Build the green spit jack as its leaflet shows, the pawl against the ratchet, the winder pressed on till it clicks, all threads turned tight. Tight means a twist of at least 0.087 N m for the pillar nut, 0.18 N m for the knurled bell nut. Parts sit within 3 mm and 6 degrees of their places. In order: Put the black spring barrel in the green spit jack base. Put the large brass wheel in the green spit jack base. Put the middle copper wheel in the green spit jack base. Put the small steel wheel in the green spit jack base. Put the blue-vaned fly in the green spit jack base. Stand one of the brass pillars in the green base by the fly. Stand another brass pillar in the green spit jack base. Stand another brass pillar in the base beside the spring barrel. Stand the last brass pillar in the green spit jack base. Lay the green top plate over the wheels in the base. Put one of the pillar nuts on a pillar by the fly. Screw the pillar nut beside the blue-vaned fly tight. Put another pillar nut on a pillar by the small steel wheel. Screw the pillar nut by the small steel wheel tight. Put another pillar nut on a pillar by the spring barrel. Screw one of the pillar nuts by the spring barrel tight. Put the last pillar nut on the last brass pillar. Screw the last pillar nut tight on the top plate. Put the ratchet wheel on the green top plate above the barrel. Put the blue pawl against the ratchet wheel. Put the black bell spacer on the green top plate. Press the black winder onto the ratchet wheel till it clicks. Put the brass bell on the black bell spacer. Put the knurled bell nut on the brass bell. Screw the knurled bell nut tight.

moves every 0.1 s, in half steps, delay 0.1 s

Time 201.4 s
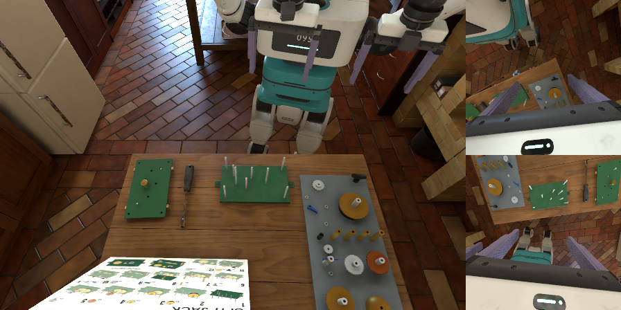C556 R527610388500600500405500531128e476557441 L597619385500600500595500469128e664561416

hold
B503500494
B511500479
B520499461
L494502494 B526499449
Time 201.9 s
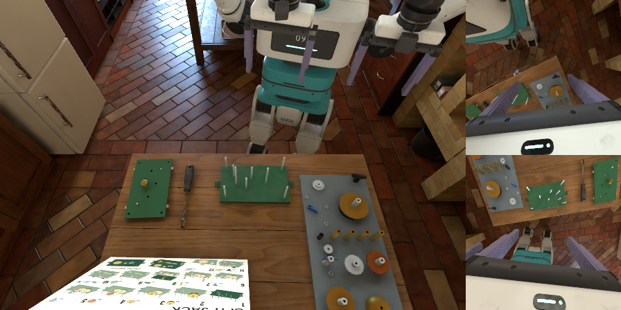C556 R521609387500600500407500537128e473556443 L590619379500600500593500464128e659561406

R494502497 B527499446
B524499452
B517499467
B507500486
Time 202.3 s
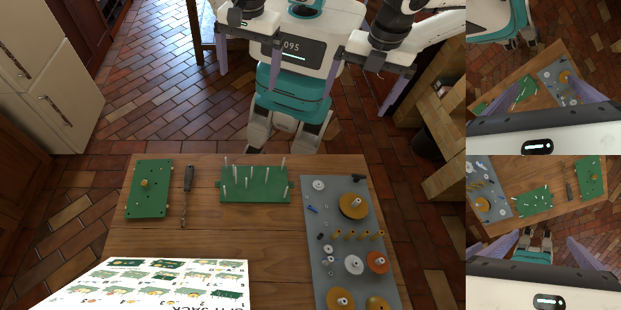C556 R505610384500600500413500549128e467557446 L573619367500600500587500451128e647561387

R504498501 L506498503
hold
L501500501
hold
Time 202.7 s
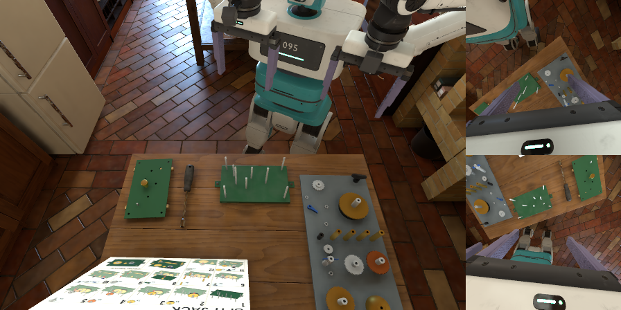C556 R505610384500600500413500550128e466557447 L572619367500600500587500450128e645561384

hold
hold
hold
hold
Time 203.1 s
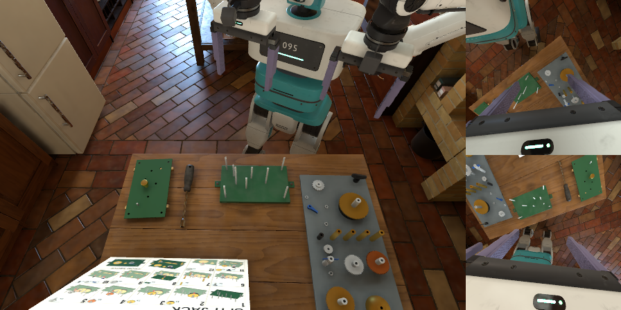C556 R505610384500600500413500550128e466557447 L572619367500600500587500450128e645561384

R489502503500502500500
R474502508500506500500
R452504513500514500500
R430506520500520500500
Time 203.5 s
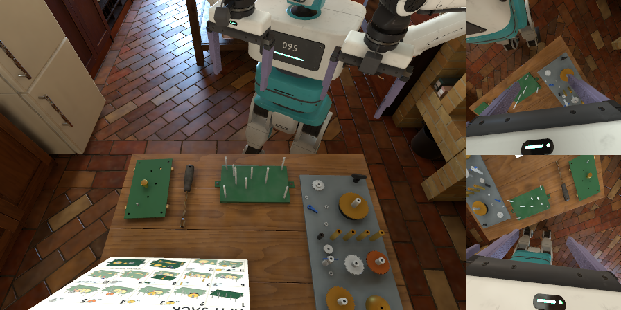C556 R499610385500600500416500554128e462557449 L572619367500600500587500450128e645561384

R413506526500524500500e458510546
R402506528500526500500e457512550
R398506530500526500500e455518549
R398508530501528501500e458520546
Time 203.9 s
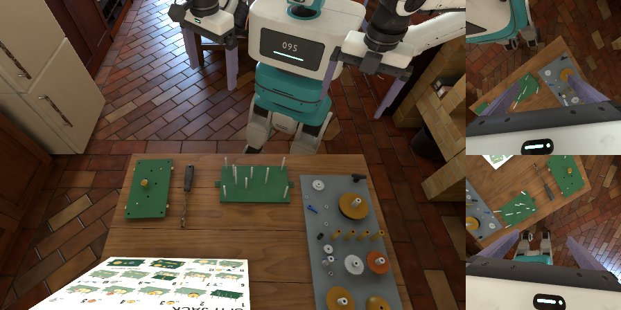C556 R478612391501600499428501569128e452561460 L572619367500600500587500450128e645561384

R398508530501528501500e464520543
R399508528501528501500e468522542
R398508530501528501500e473524538
R398508530501528501500e474524534
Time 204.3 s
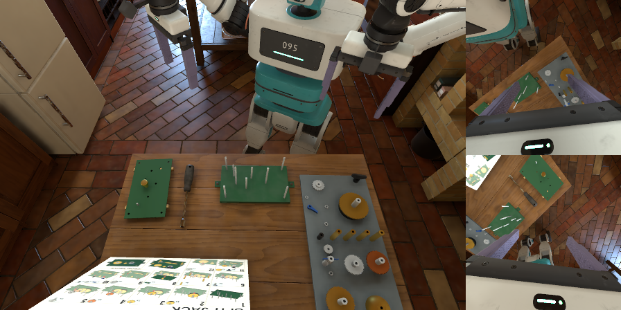C556 R455614398501600500445500583128e444566469 L572619367500600500587500450128e645561384

R398508530500528500500e477522531
R402508528500526500500
R411508526501524501500
R423506522500520503500
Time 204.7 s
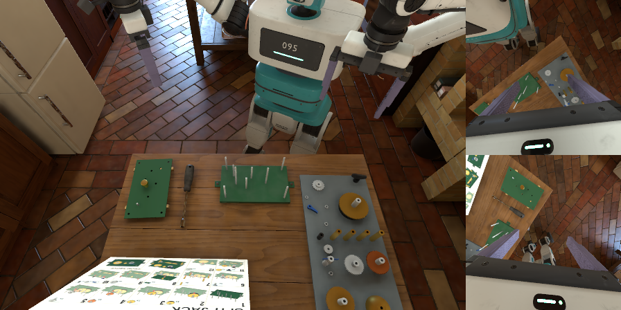C556 R434615404501600500463501593128e439571475 L572619367500600500587500450128e645561384

R446504516500514503500
R467502509501510501500
R486502503
hold
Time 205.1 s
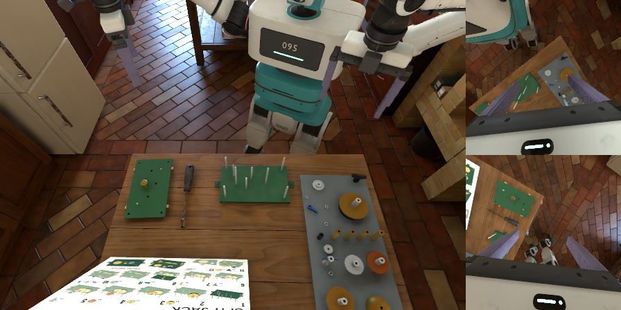C556 R425616406501600500471500596128e438573476 L572619367500600500587500450128e645561384

hold
hold
hold
L503500497500496500500
L507498493499492501500
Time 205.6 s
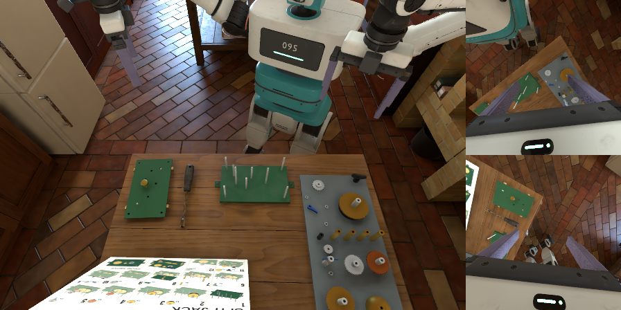C556 R425616406500600500470500596128e438573476 L572619367500600500587500451128e645561384

L511496489497486503500
L517496486499480504500
L521494482499474504500e521506516
L526494478499468504500e522504520
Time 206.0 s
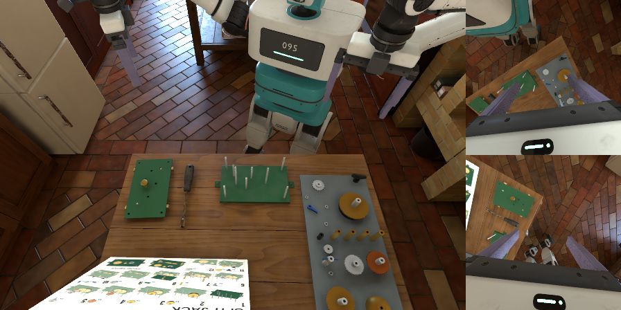C556 R425616406500600500470500595128e438573476 L575618364498600499593502462128e649563386

L530494476498462507500e528510520
L534494475497458508500e534516520
R500500500 L540494472498454510500e535520522
L543496472501450510500e536524523
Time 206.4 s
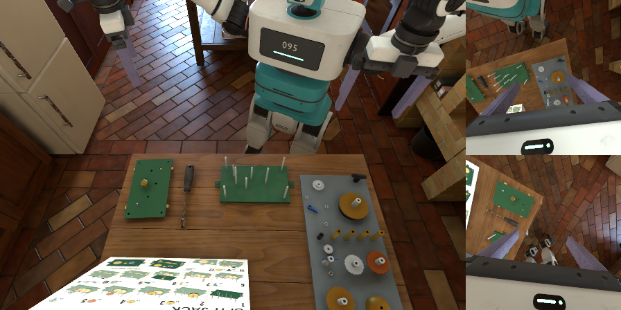C556 R425616406500600500470500595128e438573476 L581617359493600496599506487128e654565389

L546500472503446511500e536528523
L548504472504442513500e539534523
L550508474505440514500e539538520
L548512475508440514500e539542518
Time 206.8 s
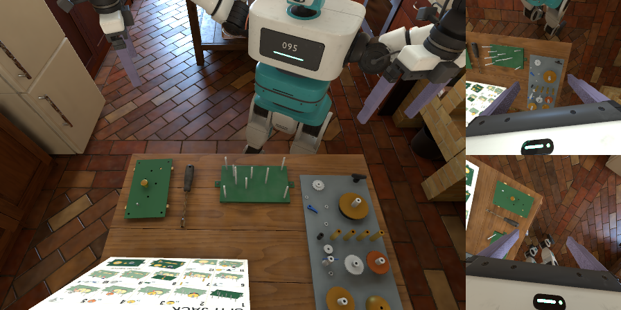C556 R425616406501600500470500596128e438573476 L593617353484599494592517534128e665574395

L546516478513440516500e537546515
L544522479515438516500e534552512
L540528481518438516500e532556508
L533534482521440516500e528556503
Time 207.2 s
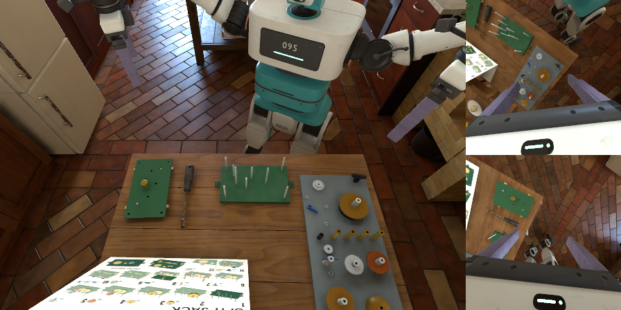C556 R425616406501600500470500596128e438573476 L603621348474596494563522574128e673586398

L523538483524442516500e523556497
L513542485525444515500e517560489
L507544485528446512500e513560482
L499546487530448510500e507560476
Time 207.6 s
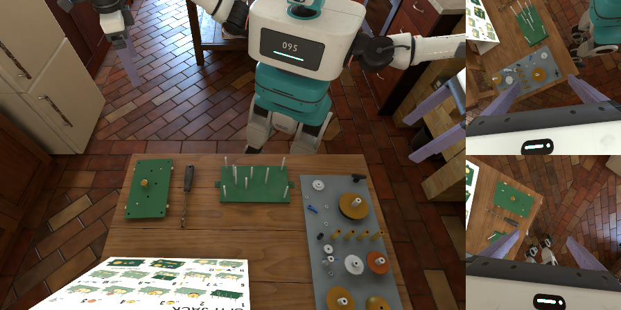C556 R425616406501600500470500596128e438573476 L607629344464593498527513595128e677596397

L489546489530452507500e502558470
L482546490531454503500e495550463
L476542490531456500500e491542462
L470540493528460498500e488538459
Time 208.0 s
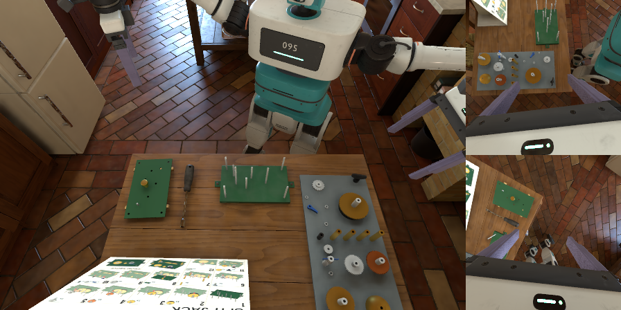C556 R425616406500600500470500595128e438573476 L604640341457590506485487598128e677611389

L468536492527462493500e484532455
L466532491524462490500e481518454
L468530492524464488500e479512459
L469526494520466486500
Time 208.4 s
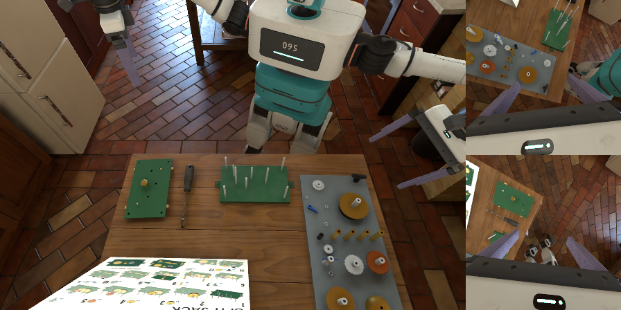C556 R425616406500600500470500595128e438573476 L597648339460591512457470585128e673616379

L470522493517466483500
Re500500500 L475518491513466482500e475494463
L479516490510466482500e475486471
L483512488509462477500e474478470
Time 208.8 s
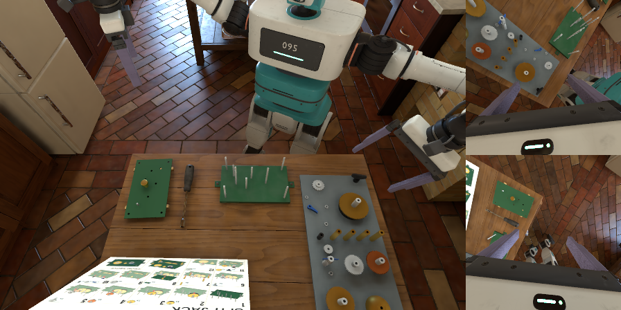C556 R425616406500600500470500595128e438573476 L591652338468594514434467568128e667615371

L487510487506466477500e474476473
L493508487502468479500e482476481
L499504487499468482500e483476486
L502502487499470482500e486474488
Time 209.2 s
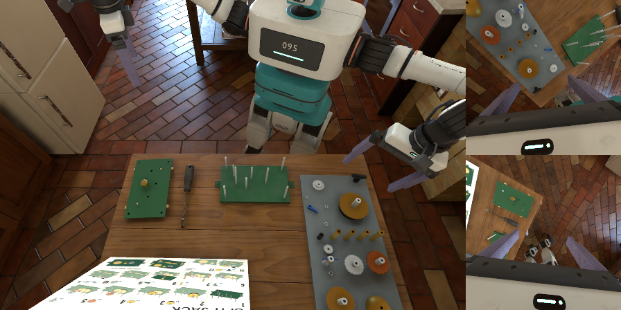C556 R425616406500600500470500596128e438573476 L589654335481597511414478545128e662610366

L503500486497472483500e483472488
L506498486496474484500e486474491
L507498487495478486500e489478494
L509498489495480489500e492480497
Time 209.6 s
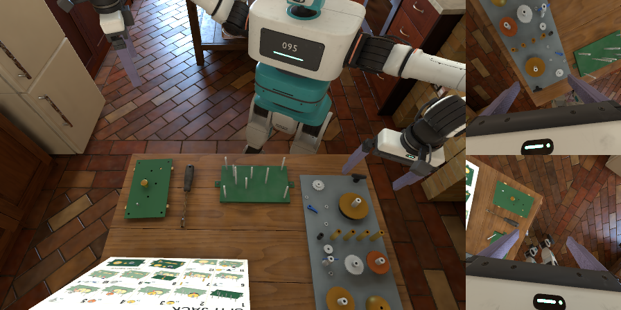C556 R425616406500600500470500595128e438573476 L589654332490599506405489528128e660605364

L509496489494482491500e493482498
L507496490494484491500e493482498
L507496493496488493500e493486498
L504498496497492494500e496492499
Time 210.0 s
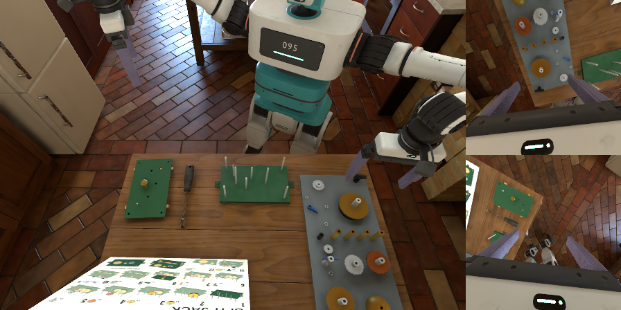C556 R425616406500600500470500595128e438573476 L591654330498600501401498513128e658600364

L503500497
L501500499500498500500
hold
hold
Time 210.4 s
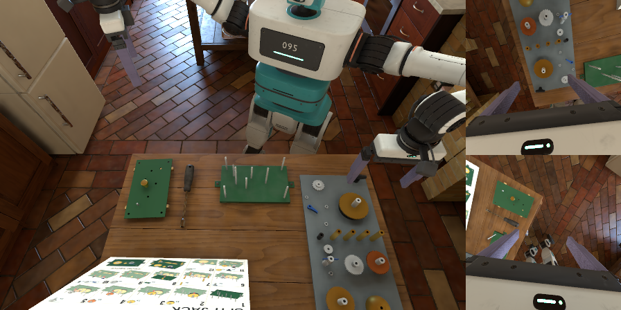C556 R425616406500600500470500595128e438573476 L592653329500600500401500510128e657600363

L500494500
L500492500500500500460
L500518500500500500460
L500550500500500500460
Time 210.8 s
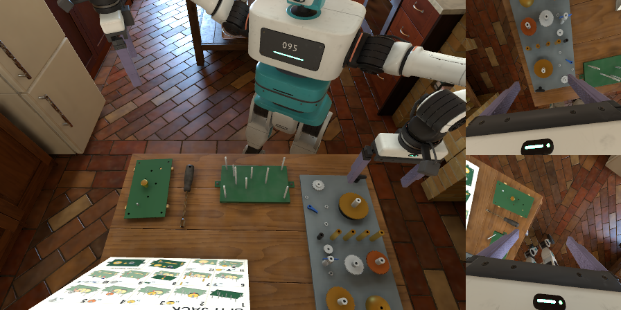C556 R425616406500600500470500595128e438573476 L592653329500600500401500510128e658601363

L500572500500500500460
L500578500500500500460
L500568500500500500460
L500556500500500500460
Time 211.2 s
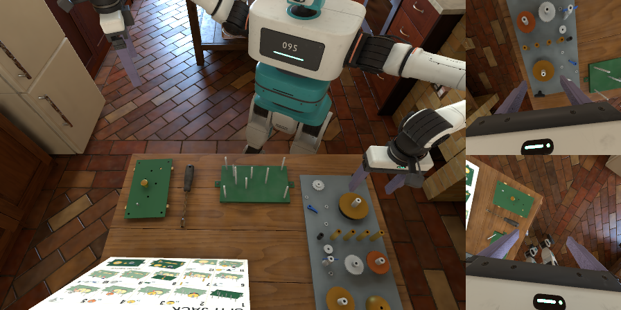C556 R425616406500600500470500595128e438573476 L592668329500600501401500510071e659605363

L500544500499500501469e501504501
L500534500
L500518500
L500510500
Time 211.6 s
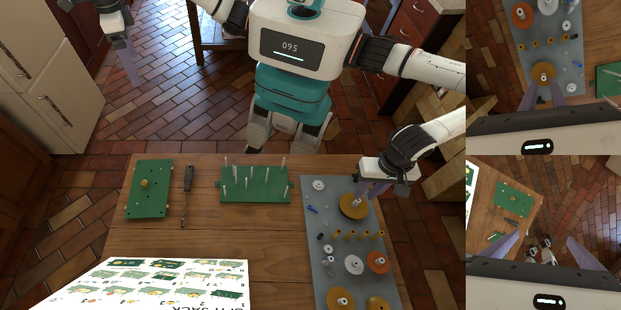C556 R425616406500600500470500596128e438573476 L592677329500600500401500510029e659606363

L500504500
L500502500
hold
hold
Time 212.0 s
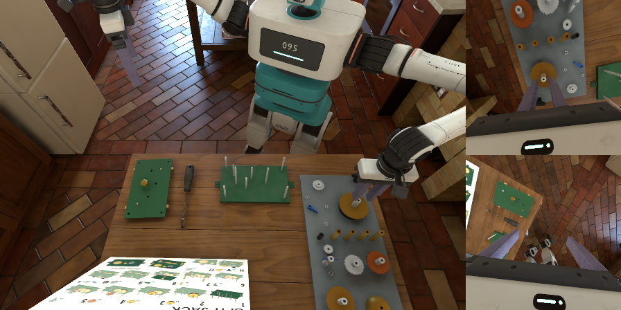C556 R425616406500600500470500595128e438573476 L592678329500600500401500510029e659607363

hold
L500512500
L500524500
L499538501e499516496
L499544501e497520494
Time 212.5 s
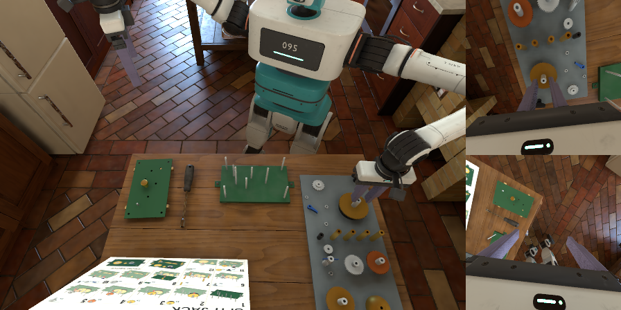C556 R425616406500600500470500595128e438573476 L592683329500600500401500510029e659608363

L500540500e496508496
L501528499e499502499
L500514500e499504499
Le500504500
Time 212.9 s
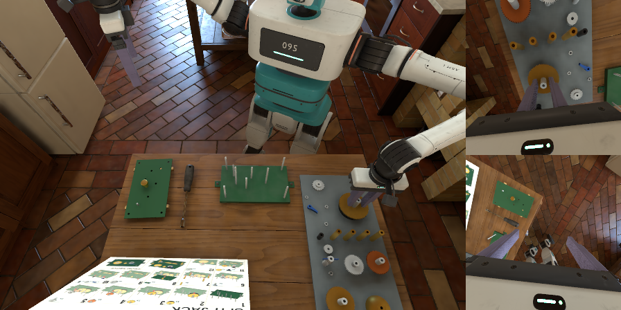C556 R425616406500600500470500595128e438573476 L592690329500600500401500510029e658610362

hold
L500498500500502500471
L500500500
hold
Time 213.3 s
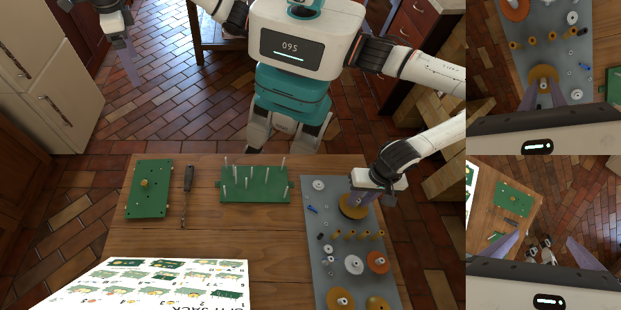C556 R425616406500600500470500595128e438573476 L592690329500600500401500511029e659610362

hold
hold
hold
hold
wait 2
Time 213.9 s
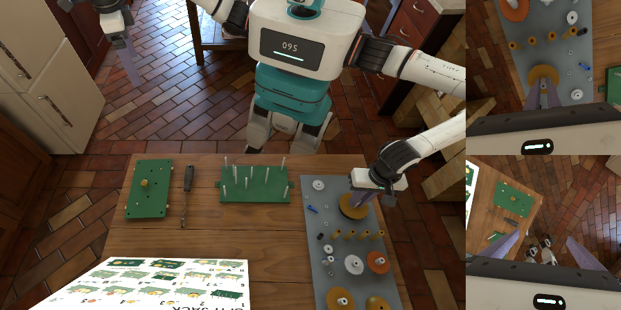C556 R425616406500600500470500595128e438573476 L592690329500600500401500511015e658610362

hold
L500498500
L500490500
L500480500
L497468500
L493460501
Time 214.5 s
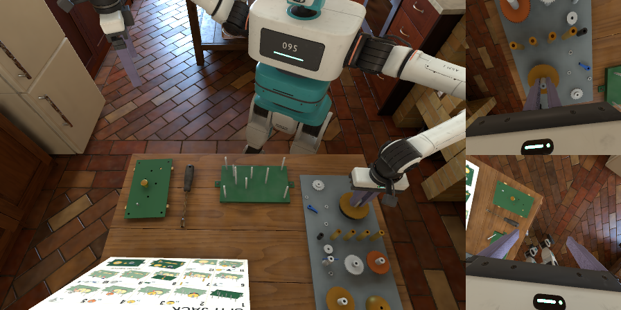C556 R425616406500600500470500595128e438573476 L592688329500600500401500511015e659609362

L479450507
L464450512
L449460519
L435466525
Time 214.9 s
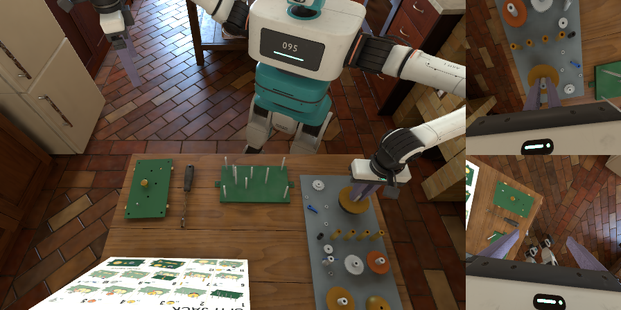C556 R425616406500600500470500595128e438573476 L586678331500600500401500511015e654605359

L420466530
L412462533e428454466
L408462534e424452471
L406462533e420458475
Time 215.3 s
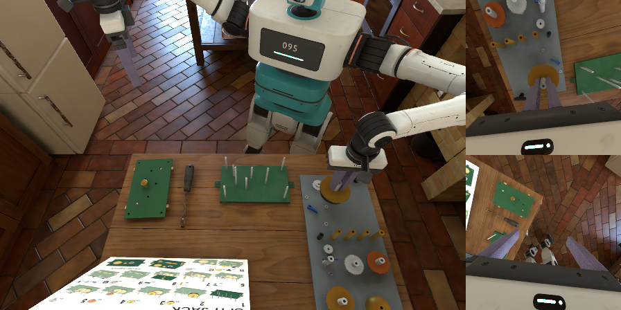C556 R425616406500600500470500595128e438573476 L568671338500600500401500511015e639596352

L409462533e415462479
L409462533e415464485
L408462534e412466490
L409462535e414468497
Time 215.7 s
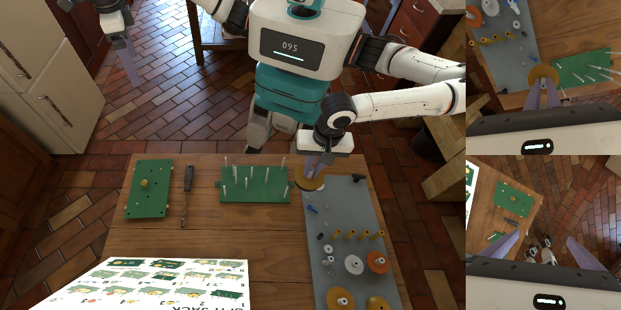C556 R425616406500600500470500595128e438573476 L548663345501600500401500511015e620588348

L413464531
L419468529
L433480526
L449494519
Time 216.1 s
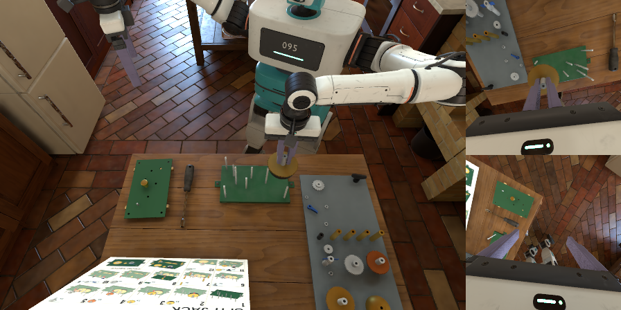C556 R425616406500600500470500595128e438573476 L529656352500600500401500511015e602584349

L470512509
L489526503
L499524501
L501510501500498500500
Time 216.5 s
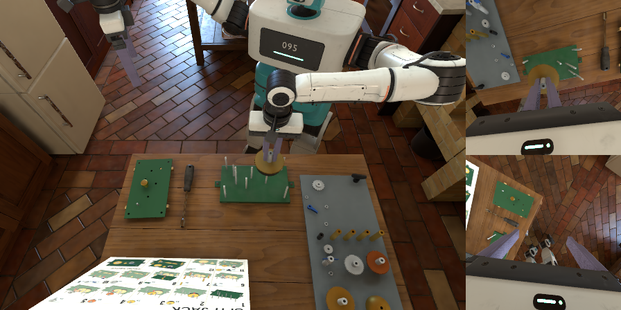C556 R425616406500600500470500595128e438573476 L523660354500600500401500511015e598585348

L500500500
L500498500
hold
hold
hold
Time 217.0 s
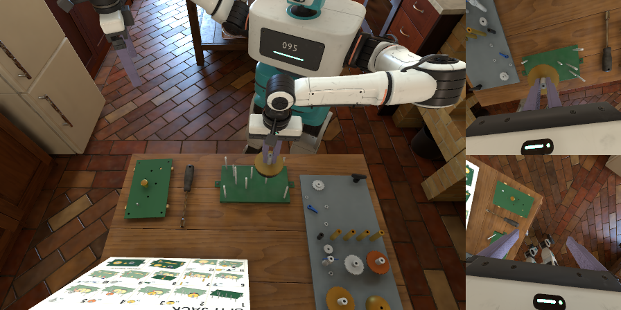C556 R425616406500600500470500595128e438573476 L523662354500600500401500510015e598585348

L500500500
L500504500
L500506500
L500506500
L500506500
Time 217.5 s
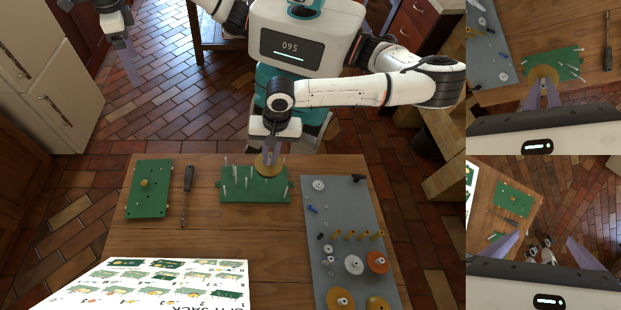C556 R425616406500600500470500595128e438573476 L523663354500600500401500510015e598586348

L501506501
L500504500
hold
hold
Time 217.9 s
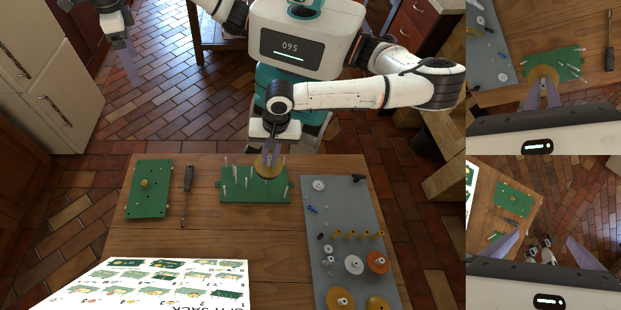C556 R425616406500600500470500595128e438573476 L523665354500600500401500510015e598587348

hold
L500508500
L500520500
L500538500
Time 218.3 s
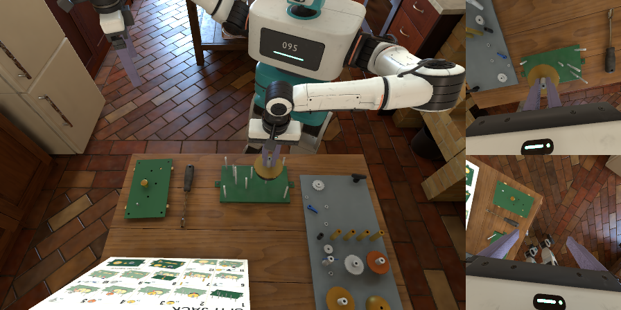C556 R425616406500600500470500595128e438573476 L523667354500600500401500510015e597588347

L500554500
L500562500
L500560500e489522494
L500554500e490518496
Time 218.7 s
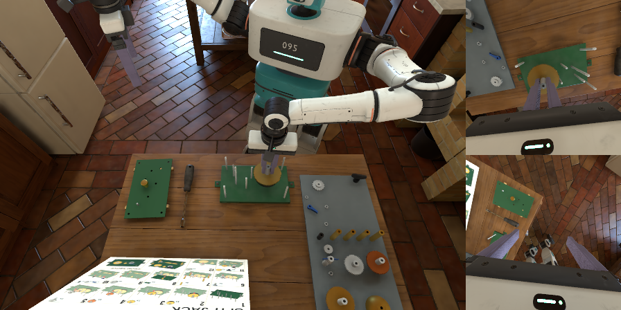C556 R425616406500600500470500596128e438573476 L523681354500600500401500510014e595594345

L500546500e490518496
L500530500
L500518500500500500510
L500506500500500500508
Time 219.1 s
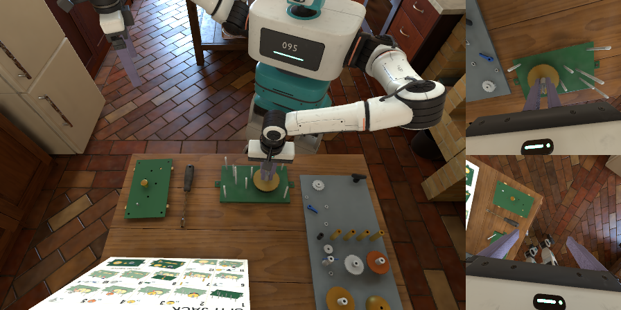C556 R425616406500600500470500595128e438573476 L523689354500600500401500510014e594597345

hold
hold
hold
hold
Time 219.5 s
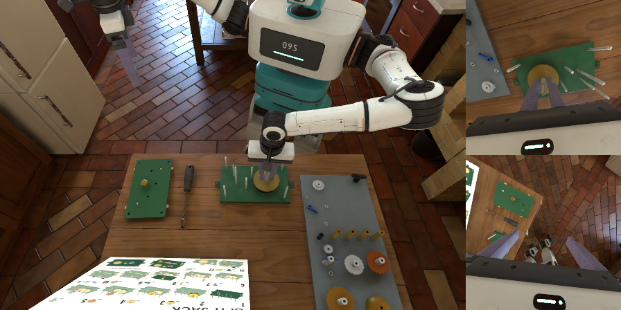C556 R425616406500600500470500595128e438573476 L523689354500600500401500510022e594597345

L501498501
L501488501
L500474500
L500448500
L500424500
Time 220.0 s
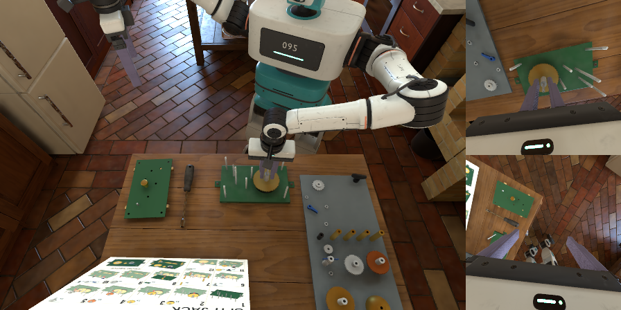C556 R425616406500600500470500596128e438573476 L523683354500600500401500510022e595594345

L501406499
L502398493
L512404472499500499500
L523422449496500499506
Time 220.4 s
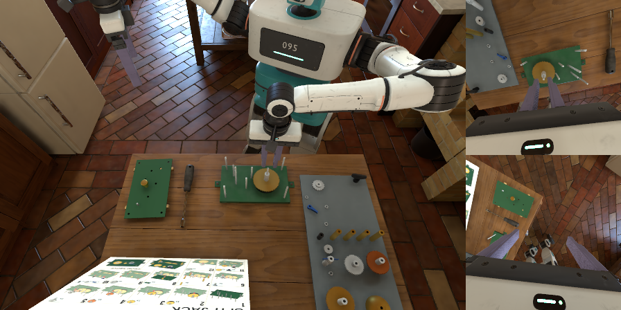C556 R425616406500600500470500595128e438573476 L525661351500600499401500510022e599586348

L532458424494500500500
L540492406493500501500e538504496
L542514400493500501500
L544520399492500500500
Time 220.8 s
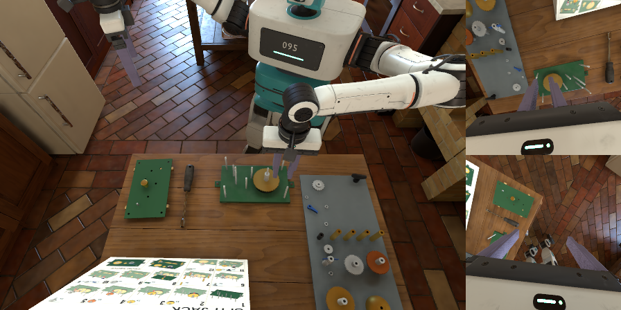C556 R425616406500600500470500595128e438573476 L533657332499600495401500510028e608586347

L544522399492500500500
L542522400492500500500
L542522400492500500500
L544522399492500500500
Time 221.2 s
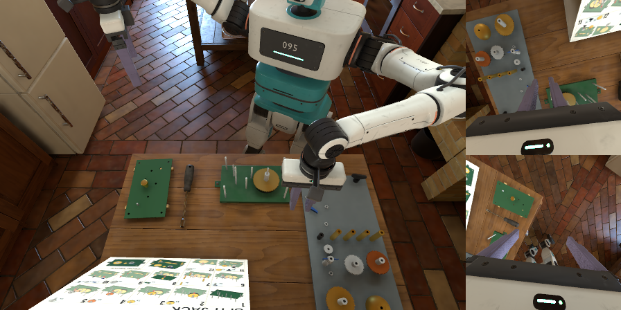C556 R425616406500600500470500595128e438573476 L543662310499599489401500510028e613592346

L544522399490500501500
L541522399490500501500
L542522400492500500500
L541522399492500500500
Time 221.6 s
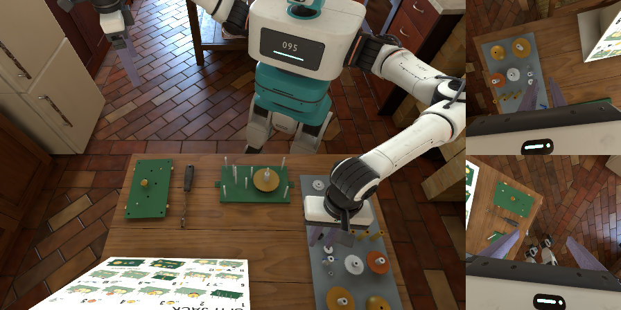C556 R425616406500600500470500595128e438573476 L552667287499599484401500510028e613598344

L541520399490500501500
L540520403490500501500
L534518414491500503500
L526516430493500501500
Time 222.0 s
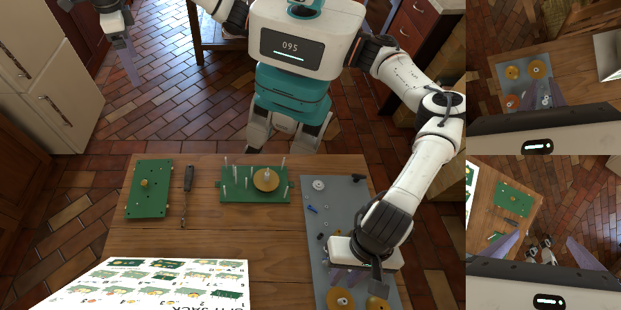C556 R425616406500600500470500595128e438573476 L562671266498598479401500510028e607604342

L515522455494500500500
L505530479
L500524492
L497512497
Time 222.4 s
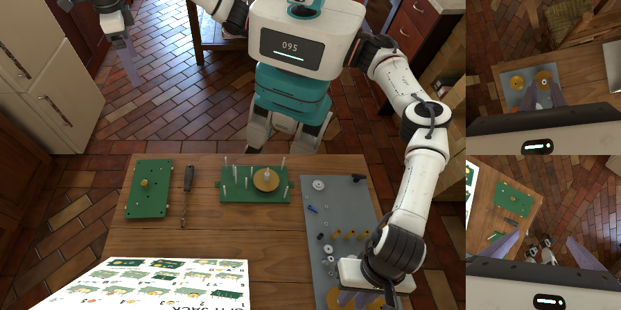C556 R425616406500600500470500595128e438573476 L564677260498597477401500510028e603609341

hold
L497502500
hold
hold
hold
